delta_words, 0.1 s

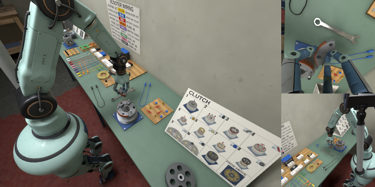R -122 623 617, 0 100 1, 86 -1 52, 18, tips 0 -40 146, 5 0 148, -5 0 148. Base. Camera 736, -1 73 68, 100 2 0

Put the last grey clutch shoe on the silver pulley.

R right 4 up 9 near 13 ccw 9 open 5t500510498i483493489m518493489 B500500500
